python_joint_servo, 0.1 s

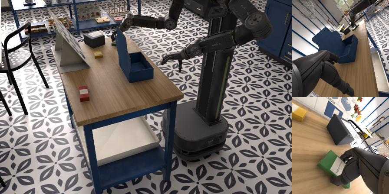R joints 3 12 27 88 -1 -61 17, 455 -476 795, 0 0 -100, 75 -66 0, 51, tips 13 8 105, 17 71 105, 4 72 105, -11 71 102, -22 70 92. L joints 55 82 -96 127 60 -12 -3, 368 210 917, 15 -18 -97, -56 80 -23, 81, tips 13 10 103, 18 -89 104, 3 -89 105, -11 -90 102, -24 -88 86. Torso joints 801. Base. Camera 1031 1338 1651, -33 -74 -59, -91 41 0
right.servo_j([0.060, 0.209, 0.464, 1.542, -0.018, -1.070, 0.294])
right.gripper.move(0.051)
right.move_thumb(0.013, 0.008, 0.105)
right.move_index(0.017, 0.071, 0.105)
right.move_middle(0.004, 0.072, 0.105)
right.move_ring(-0.011, 0.071, 0.102)
right.move_little(-0.022, 0.070, 0.092)
left.servo_j([0.952, 1.431, -1.668, 2.217, 1.047, -0.204, -0.049])
left.gripper.move(0.081)
left.move_thumb(0.013, 0.010, 0.103)
left.move_index(0.018, -0.089, 0.104)
left.move_middle(0.003, -0.089, 0.105)
left.move_ring(-0.011, -0.090, 0.102)
left.move_little(-0.024, -0.088, 0.086)
torso.move(0.801)
base.move(0.000, 0.000, 0.000)

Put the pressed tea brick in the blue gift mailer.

right.servo_j([0.058, 0.211, 0.466, 1.572, -0.014, -1.098, 0.292])
right.gripper.move(0.035)
right.move_thumb(0.014, 0.038, 0.098)
right.move_index(0.018, 0.054, 0.103)
right.move_middle(0.004, 0.064, 0.104)
right.move_ring(-0.010, 0.068, 0.102)
right.move_little(-0.023, 0.069, 0.092)
base.move(0.000, 0.000, -0.001)
